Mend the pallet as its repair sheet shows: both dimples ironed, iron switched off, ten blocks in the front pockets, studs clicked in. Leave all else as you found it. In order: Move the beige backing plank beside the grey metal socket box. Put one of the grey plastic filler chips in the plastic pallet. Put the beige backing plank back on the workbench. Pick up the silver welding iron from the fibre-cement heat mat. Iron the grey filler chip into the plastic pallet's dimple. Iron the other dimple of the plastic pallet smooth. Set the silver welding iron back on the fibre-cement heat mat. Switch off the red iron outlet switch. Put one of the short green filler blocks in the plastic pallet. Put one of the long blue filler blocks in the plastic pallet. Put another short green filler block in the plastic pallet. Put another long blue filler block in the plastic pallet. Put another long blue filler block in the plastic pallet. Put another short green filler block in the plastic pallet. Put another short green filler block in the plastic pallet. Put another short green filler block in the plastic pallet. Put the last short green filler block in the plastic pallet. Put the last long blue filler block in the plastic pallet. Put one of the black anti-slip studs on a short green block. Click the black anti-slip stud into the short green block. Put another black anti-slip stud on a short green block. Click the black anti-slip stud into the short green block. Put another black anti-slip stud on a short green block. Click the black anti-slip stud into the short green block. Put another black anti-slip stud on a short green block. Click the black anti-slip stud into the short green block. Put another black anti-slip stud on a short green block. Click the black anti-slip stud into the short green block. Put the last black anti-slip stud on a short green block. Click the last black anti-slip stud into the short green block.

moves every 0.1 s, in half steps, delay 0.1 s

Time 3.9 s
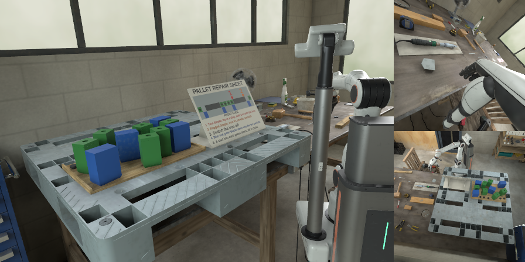C516 R665604604500600500520500598136t521485675i530648677m506649678r482650673l460647646e644538470

hold
R500496500
R500488500e500490500
R500478498e500478500
R502468498e500466500
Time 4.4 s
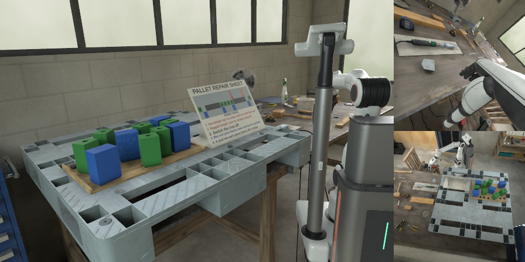C516 R665602604500600499520500598136t521485675i530648677m506649678r482650673l460647646e644537470

R502460498e500460500
R502452500e500458500
R500446500e500458500
R500452500e500458500
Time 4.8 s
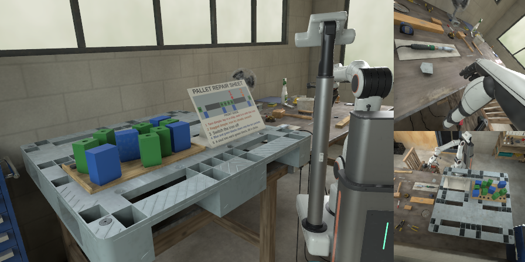C516 R665593604500600500520500598136t521485675i530648677m506649678r482650673l460647646e644529470

R500458498e500458500
R500458498e500458500
R502456500e500458500
R502456500e500458500
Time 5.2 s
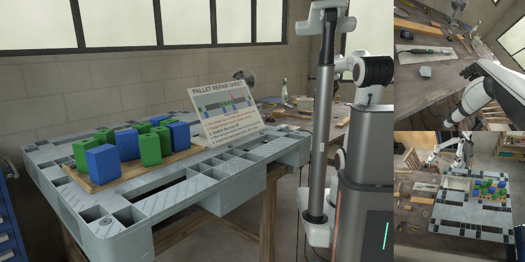C516 R665582604500600500520500598136t521485675i530648677m506649678r482650673l460647646e644518470

R500460500e500458500
R500458498e500458500
R500456498e500458500
R502458500e500458500
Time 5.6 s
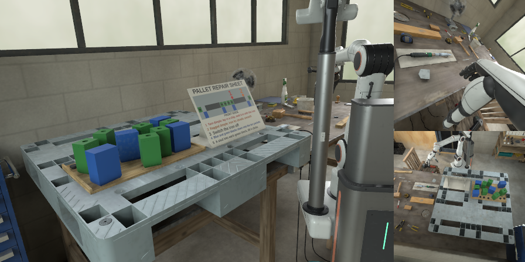C516 R665573604500600499520500598136t521485675i530648677m506649678r482650673l460647646e644508470

R502460500e500458500
R500458498e500458500
R500458498e500458500
R500456500e500458500
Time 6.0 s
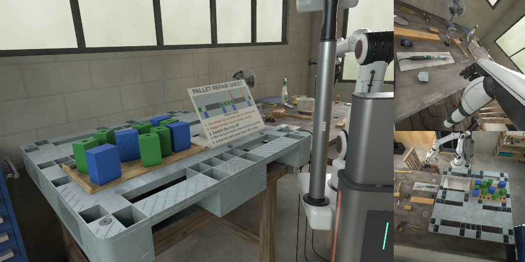C516 R665565604500600499520501598136t521485675i530648677m506649678r482650673l460647646e644502470

R502456500e500458500
R502460498e500458500
R500460498e500458500
R500458500e500458500
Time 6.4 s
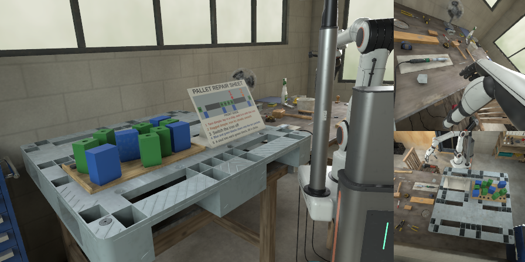C516 R665557604500600499520501598136t521485675i530648677m506649678r482650673l460647646e644492470

R500460500e500458500
R502472498e500460500
R502484498e500474500
hold
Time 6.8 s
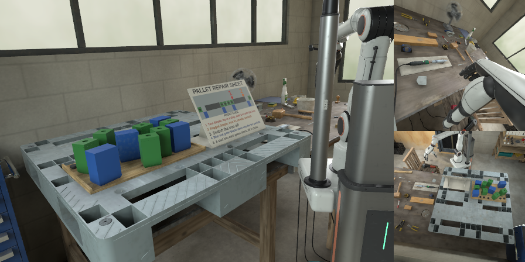C516 R665549604500600499520501598136t521484675i530648677m506649678r482650673l460647646e644483470

R500498500
hold
hold
hold
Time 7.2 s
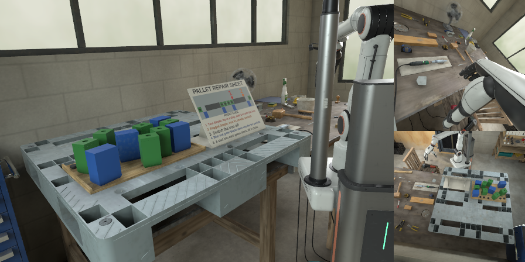C516 R665549604500600499520501598136t521484675i530648677m506649678r482650673l460647646e644482470

B500500501
B502497507
B505491517
B509485528
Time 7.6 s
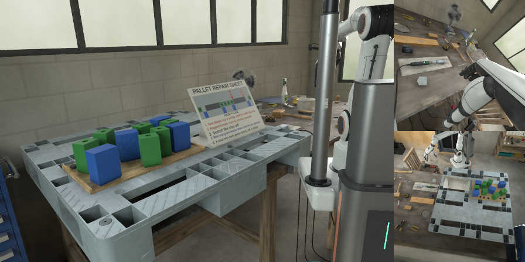C516 R664549605500600500519500598136t521484675i530648677m506649678r482650673l460647646e644482470

B513481539
B516476549
B518472558
B521469566
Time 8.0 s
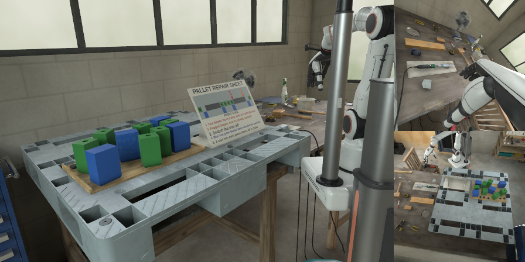C516 R657549611500600500506500600136t521484675i530648677m506649678r482650673l460647646e653482474

B524466572
B525464575
B526463579
B525464578
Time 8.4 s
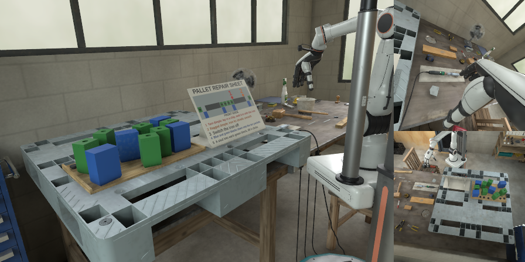C516 R643549618500600500484501599136t521484675i530648677m506649678r482650673l460647646e668482483

B525464577
R500498498 B525465575
B523467570
B520470563
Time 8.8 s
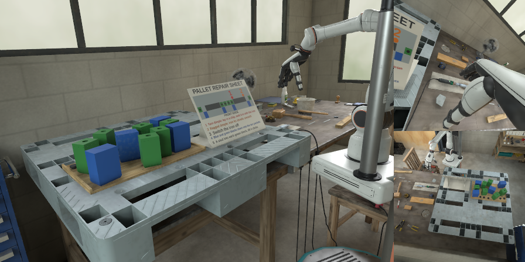C516 R627549622500600500462501593136t521484675i530648677m506649678r482650673l460647646e682482497

B518473556
B515478546
B511483536
B507488525
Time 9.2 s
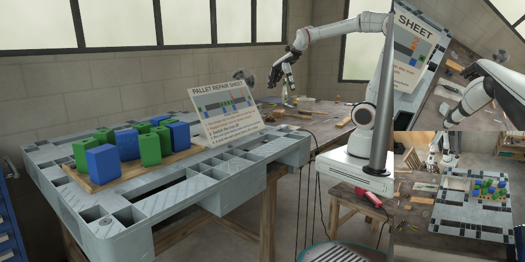C516 R614549623501600500447501585136t521484675i530648677m506649678r482650673l460647646e691482510

B504493514
hold
hold
hold
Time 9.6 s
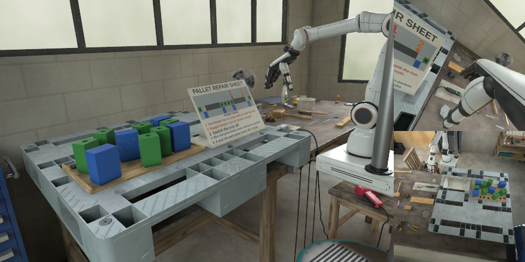C516 R612549623501600500445501583136t521484675i530648677m506649678r482650673l460647646e692482512

hold
hold
hold
hold
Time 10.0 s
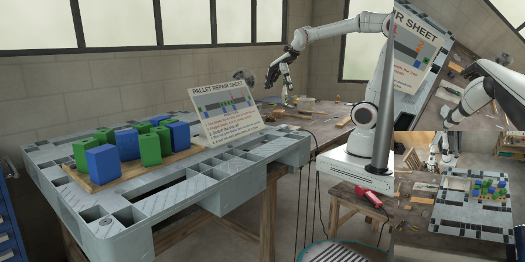C516 R613549622500600500445501584136t521484675i530648677m506649678r482650673l460647646e692482512

hold
hold
hold
R503512520t500502501i500498501m500497500r500497500l500498501
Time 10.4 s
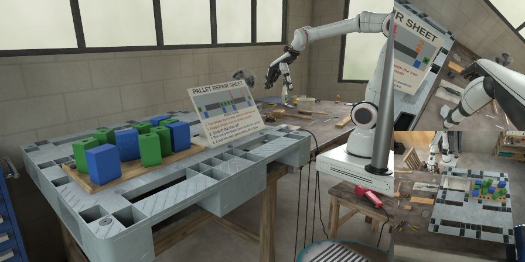C516 R613549622500600500445501584136t521484675i530648677m506649678r482650673l460647646e692482512

R505528546t500508501i500492501m500492500r500492500l500494503
R508546570t500506501m500499500r500494500l500496502
R509554584t500509502i500496500m500497500r500493500l500495503
R509560592t500503500i500508498m500498500r500498500l500503498
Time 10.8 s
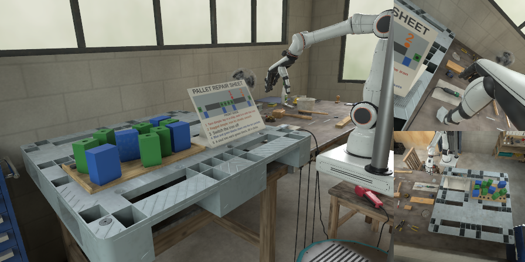C516 R613556633501600499445501583128t522491676i530635681m506645678r482643673l460642648e687481518

R511562592t500504500i500505497m500495500r500496500l501500500
R511558590504500502500t500501499i500501497m500495500l500501500
R511558590i500500499m500495500l500495503
R511558592t500502500i500501500m500499500
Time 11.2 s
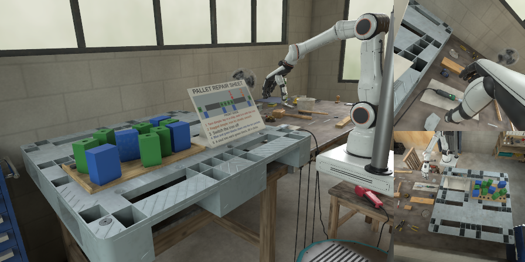C516 R615571655500600499444501583121t522496677i530638678m506638678r482638673l460641649e677482539

R511558592t499500500i500499500m500499500
R509556590t500499500
R511556592504500502500t500499500m500499500
R511556592
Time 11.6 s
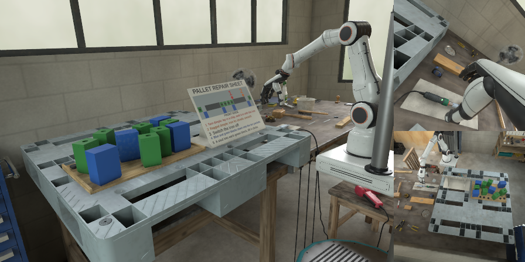C516 R617584675500600498444502583121t521496676i529637678m506638678r482638673l460638651e672488559

R511554592
R509552592
R509550594
R509550596
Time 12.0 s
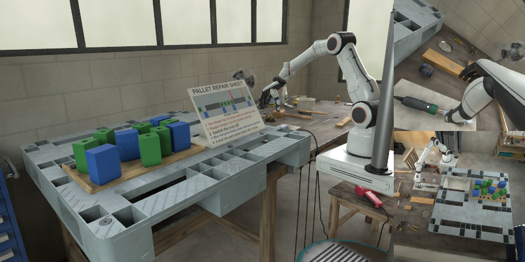C516 R619594693500600498444502583120t521496677i529637678m506637678r482638673l460638651e669495573

R509548594
R509546594
R511546594
R509544590
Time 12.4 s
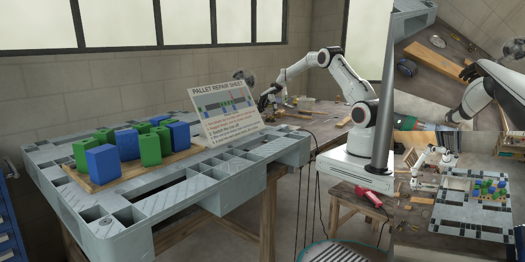C516 R621607716500600498444502583120t521496677i529637678m506637678r482638673l460638651e667516595

R507542586
R506532570
R506524550
R501510528
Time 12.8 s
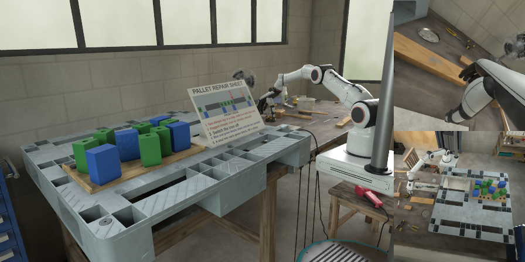C516 R623614731500600498444502583120t521496677i529637678m506637678r482638673l460638651e666533605

R498502510
hold
hold
hold
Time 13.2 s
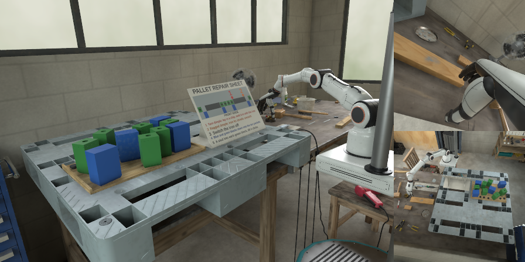C516 R623615733500600500444500583120t521496677i529637678m506637678r482638673l460638651e666539608

hold
R500496498
R498494496
hold
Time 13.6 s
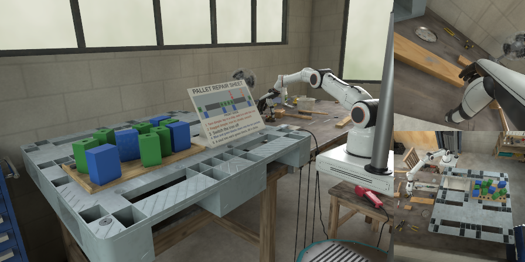C516 R623615733500600500444500583120t521496677i529637678m506637678r482638673l460638651e666539608

hold
hold
B502500503
B510502515
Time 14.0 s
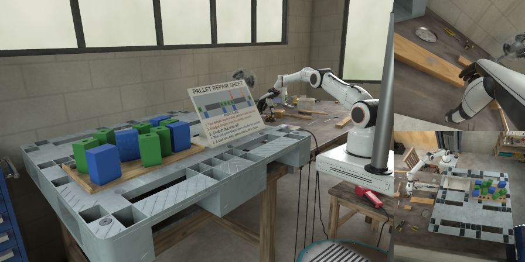C516 R622615733500600500444500583120t521496677i529637678m506637678r482638673l460638651e666538608

B522505532
R494500498500498498500 B531507544
B533508547
B526506538
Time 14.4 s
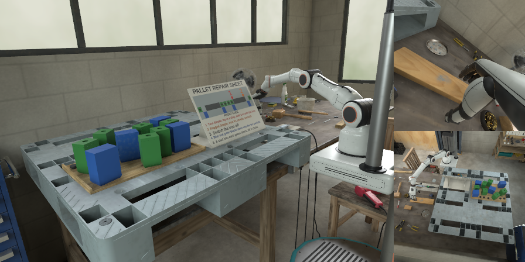C516 R588615732500600500434500576120t521496677i529637678m506637678r482638673l460638651e646539612

B514503523
hold
hold
hold
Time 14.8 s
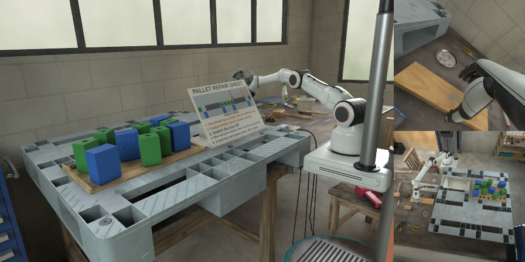C516 R577615730500600500431500573120t521496677i530637678m506637678r482638673l460638651e640538613

hold
hold
hold
hold
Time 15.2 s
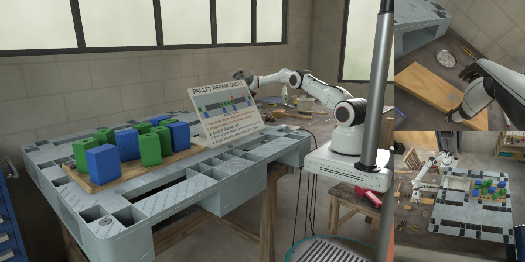C516 R577615730500600500431500573120t521496677i530637678m506637678r482638673l460638651e640539613

hold
hold
hold
hold
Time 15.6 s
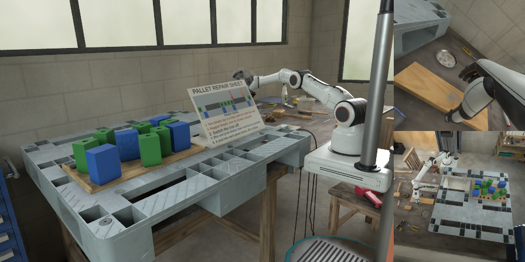C516 R577615730500600500431500573120t521496677i530637678m506637678r482638673l460638651e640539613

hold
hold
hold
hold
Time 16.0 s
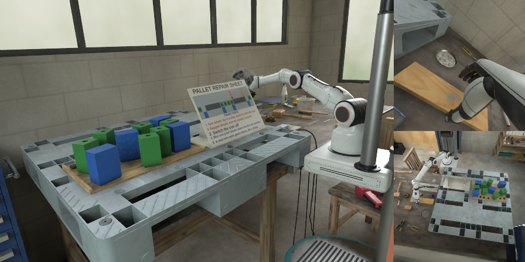C516 R577615730500600500431500573120t521496677i530637678m506637678r482638673l460638651e640539613

hold
hold
hold
hold
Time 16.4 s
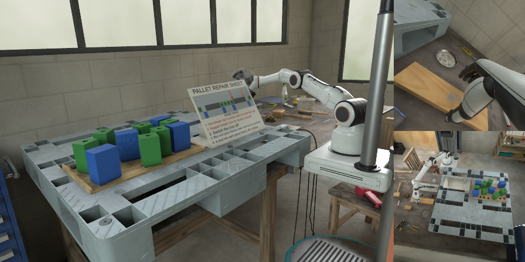C516 R577615730500600500431500573120t521496677i530637678m506637678r482638673l460638651e640539613

R504520496t500505500i500495500m500495500r500495500l500496502
R508544496
R510552498500502500500t500505500i500495500m500495500r500495500l500496502
R508546498t500505500i500495500m500495500r500495500l500497501
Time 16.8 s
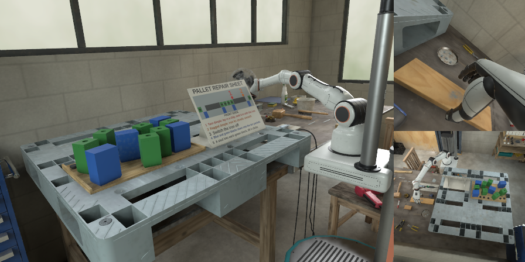C516 R578621729500600500432500573111t521501677i529633678m506633678r482634673l460634652e640539613

R504540498i500498500m500499500l501497501
R502538496t500512501i500494501m500497500
R500520498t500503500i500498500m500499500
R500504498t500507500i500495500m500497500
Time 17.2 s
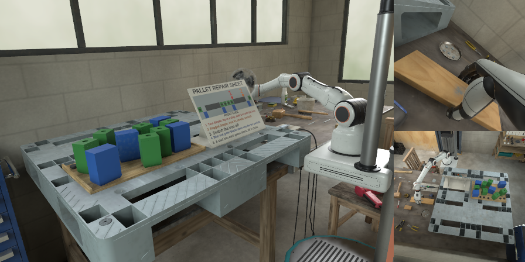C516 R579630729500600500432500573096t522510677i529626679m506629678r482629673l462629654e640542614

Rt500495499i500502499m500499500
Rt500500499i500499500m500498500r500497500l499497501
Rt500498500i500495500m500495500r500495500l499495501
Ri500495500r500495500
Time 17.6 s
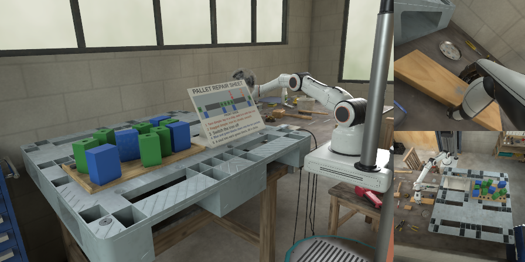C516 R578630729500600500432500573097t521508676i529626678m506627678r482628673l462625655e640542614

Ri500495500m500495500r500495500l499501499
Ri501495500m500495500r500495500l499504498
Rm500495500r500495500l499505498
Ri500495500m500495500r500495500l499510497
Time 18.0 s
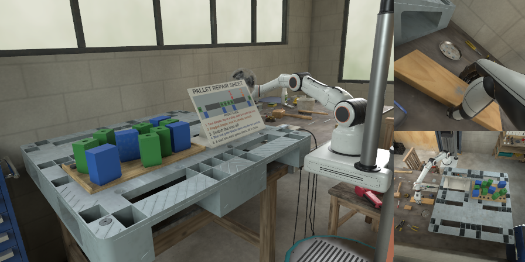C516 R578630729500600500432500573091t521508677i530619678m506620678r482621673l462619657e640542614

Ri500501500m500495500r500495500
Rt500503500i500499500m500499500r500495500
Rt500513500i500494500m500498500r500498500l499504499
Rt501526499i499487499m500495499r500497500
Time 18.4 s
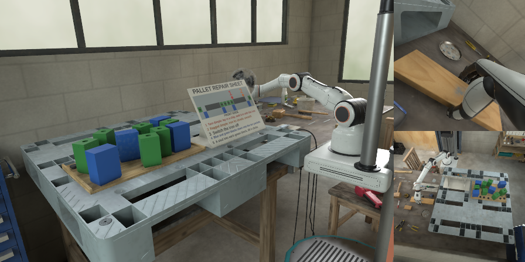C516 R578630729500600500432500573088t521509677i530618678m506617678r482617673l462625655e640542614

Rt502534496i499483498m500491498r500495500l499501500
hold
Rt502535496i500480498m500488498
Rr500494499
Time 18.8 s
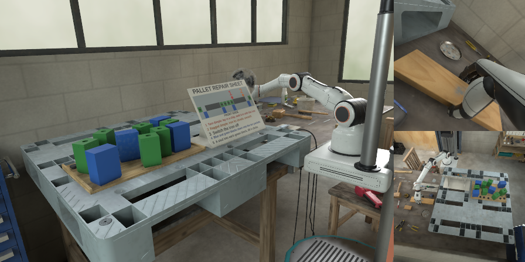C516 R578630729500600500432500573083t522512677i530616678m506617678r482617673l461626655e640542614

hold
hold
hold
hold
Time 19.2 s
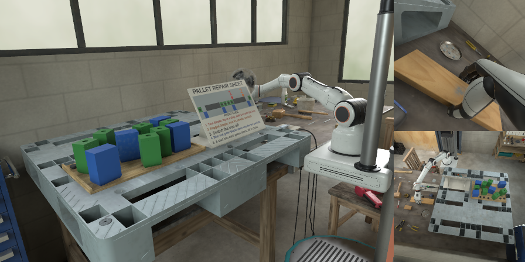C516 R578630729500600500432500573083t522512677i530616678m506616678r482616672l461626655e640542614

R502498498
hold
hold
R502476498
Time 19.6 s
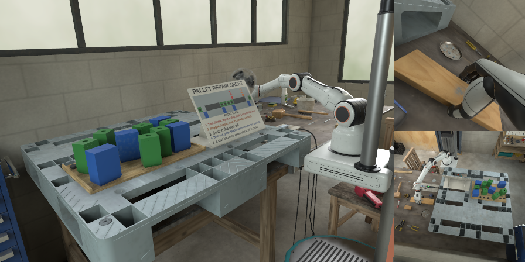C516 R578630729500600500432500573083t522512677i530616678m506616678r482616672l461626655e640542614

R502454498
R502424498
R508404496
R526408485
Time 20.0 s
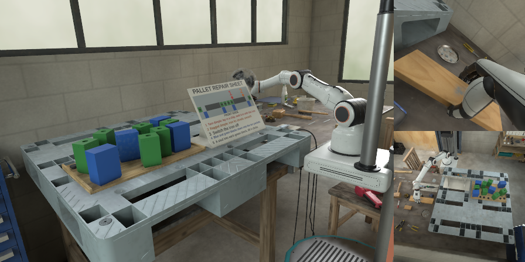C516 R579618729500600500432500573083t523512677i530616678m506616678r482616672l461626655e641536612

R547424473t500535496
R571452460
R587476451
R592492447
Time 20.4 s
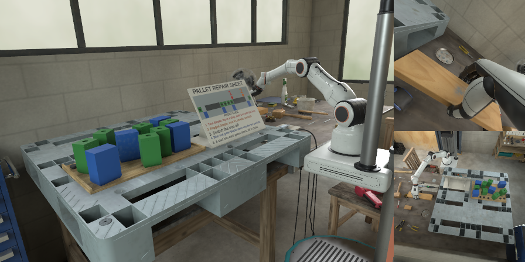C516 R590608723499600501432499574083t522512677i530616678m506616678r482616672l461626655e646522607

R592494447
R592494447t499535495m500490498
R594496447
R592496447
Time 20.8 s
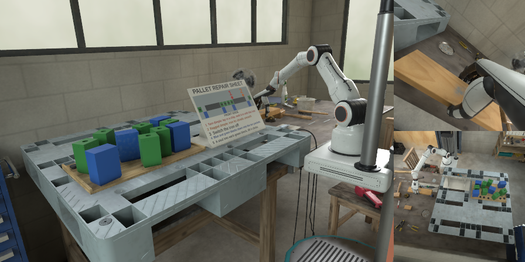C516 R610607712499600501432499574083t522512677i530616678m506616678r482616672l461626655e656507597

R592496447
R592496447
R594496447
R594496447
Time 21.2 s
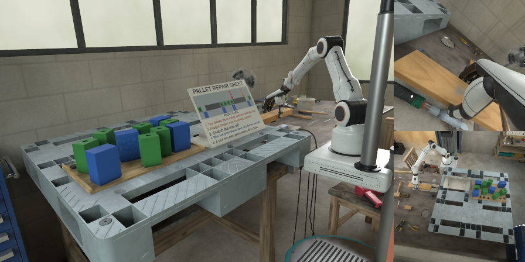C516 R630608701499600501432498574083t522512677i530616678m506616678r482616672l461626655e664499588

R592496447
R592496449
R592496449
R592496449
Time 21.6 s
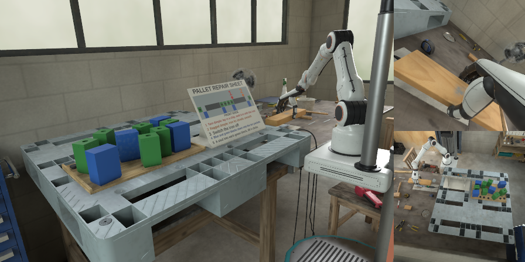C516 R650608690499600501432498574083t522512677i530616678m506616678r482616672l461626655e671493580

R594496447498498498500
R594496447
R594496447
R590498449
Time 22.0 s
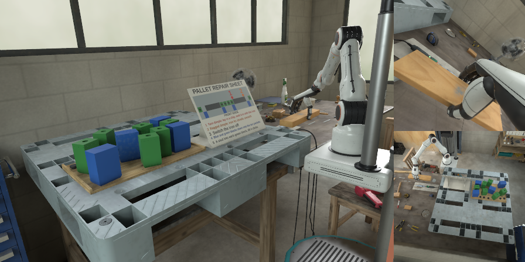C516 R670608679499600502432498573083t522512677i530616678m506616678r482616672l461626655e677490573

R587506451
R567528464
R547552475
R522564487
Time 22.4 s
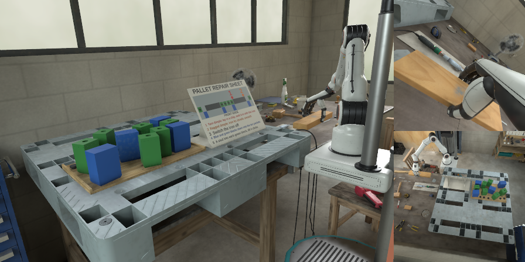C516 R687612670499600501432498573083t522512677i530616678m506616678r482616672l461626655e682489569

R508564494t499535496r501495500
R500548498
R498530498
R498514498
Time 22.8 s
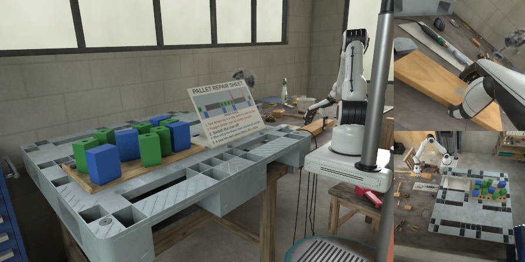C516 R689625669499600500432500573083t521512677i530616678m506616678r483616673l461626655e686493576

R498506498
hold
hold
R500494498
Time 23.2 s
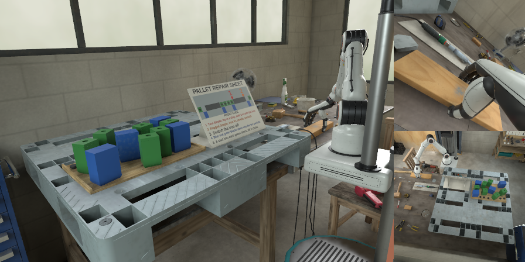C516 R688627669500600500432500573083t521512677i530616678m506616678r483616673l461626655e687494578

hold
hold
R500502498
R500510498
